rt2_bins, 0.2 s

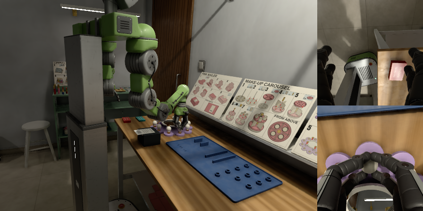R 508 -44 58, 0 0 -100, -97 26 0, 0, tips 20 -5 145, 18 8 146, -18 9 147, -18 -13 147. L 269 564 151, 0 0 -100, 95 -31 0, 126, tips 18 74 147, 18 -74 147, -18 -74 147, -18 74 147. Base. Camera -416 -949 539, 61 76 -25, 79 -62 4

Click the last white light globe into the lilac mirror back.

0 128 127 122 128 128 128 255 128 128 128 128 127 128 128 127 127 128 129 128 128 128 128 128 128 128 0 128 128 128 128 128 128 128 128 128 128 128 128 128 128 128
